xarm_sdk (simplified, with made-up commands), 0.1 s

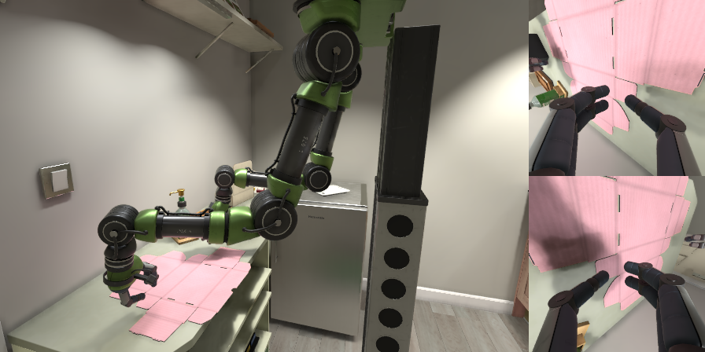R 500 31 72, 13 61 -78, -6 79 61, 21, tips 0 -20 145, 12 18 146, -12 18 146. L 513 356 70, 9 -62 -78, 12 78 -61, 21, tips 0 20 145, 12 -19 147, -12 -19 147. Base. Camera -12 924 540, 31 -92 -23, -95 -31 0
right.set_servo_cartesian([500.2, 30.9, 71.9, 142.1, 8.2, 178.0])
right.set_gripper_position(140)
right.move_thumb(0.0, -19.6, 145.4)
right.move_index(11.5, 18.3, 146.1)
right.move_middle(-11.5, 18.3, 146.1)
left.set_servo_cartesian([512.7, 356.4, 70.4, -142.0, 8.0, 177.8])
left.set_gripper_position(144)
left.move_thumb(0.0, 19.8, 145.2)
left.move_index(11.5, -18.6, 146.6)
left.move_middle(-11.5, -18.6, 146.6)
base.move(0.0, 0.0, 0.0)

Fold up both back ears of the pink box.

right.set_servo_cartesian([522.6, 32.4, 36.0, 142.1, 8.2, 178.0])
right.set_gripper_position(143)
right.move_thumb(0.0, -19.9, 145.5)
right.move_index(11.5, 19.2, 146.5)
right.move_middle(-11.5, 18.7, 146.0)
left.set_servo_cartesian([532.9, 351.6, 36.2, -142.1, 8.1, 177.8])
left.set_gripper_position(147)
left.move_thumb(0.0, 20.1, 145.3)
left.move_index(11.5, -18.9, 146.4)
left.move_middle(-11.5, -19.0, 146.4)
